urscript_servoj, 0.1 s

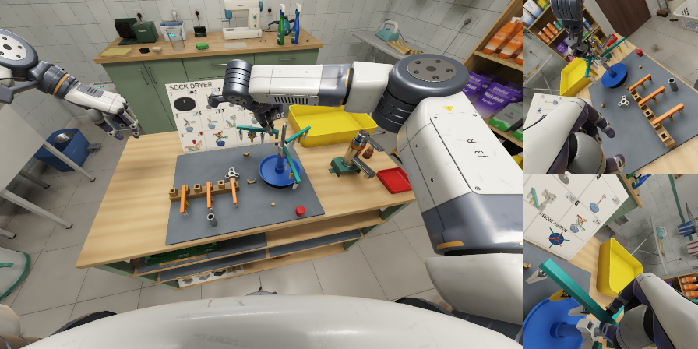R joints 101 10 -99 84 63 -101 80, 605 -53 235, -10 -34 -94, 96 -30 1, 0, tips 15 36 124, 16 56 126, 6 45 63, -10 43 56, -22 42 51. L joints 82 65 -64 81 117 -91 -61, 536 363 282, 1 0 -100, -17 99 0, 14, tips 15 -26 124, 15 -68 126, 6 -43 74, -10 -40 66, -21 -39 59. Torso joints 711. Camera 126 -3 597, 63 -2 -78, -4 -100 0
servoj([1.7548, 0.1801, -1.7253, 1.4604, 1.0932, -1.7706, 1.4002]) # right
rq_move(255) # right
set_thumb([0.015, 0.036, 0.124]) # right
set_index([0.016, 0.056, 0.126]) # right
set_middle([0.006, 0.045, 0.063]) # right
set_ring([-0.010, 0.043, 0.056]) # right
set_little([-0.022, 0.042, 0.051]) # right
servoj([1.4331, 1.1272, -1.1103, 1.4062, 2.0372, -1.5857, -1.0572]) # left
rq_move(217) # left
set_thumb([0.015, -0.026, 0.124]) # left
set_index([0.015, -0.068, 0.126]) # left
set_middle([0.006, -0.043, 0.074]) # left
set_ring([-0.010, -0.040, 0.066]) # left
set_little([-0.021, -0.039, 0.059]) # left
set_torso([0.711])

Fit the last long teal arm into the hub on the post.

servoj([1.7258, 0.1774, -1.7365, 1.4483, 1.0801, -1.7660, 1.4187]) # right
set_thumb([0.019, 0.065, 0.110]) # right
set_index([0.023, 0.025, 0.109]) # right
set_little([-0.021, 0.041, 0.051]) # right
servoj([1.4328, 1.1285, -1.1101, 1.4073, 2.0378, -1.5857, -1.0573]) # left
rq_move(218) # left
set_index([0.015, -0.067, 0.126]) # left
set_middle([0.006, -0.044, 0.074]) # left
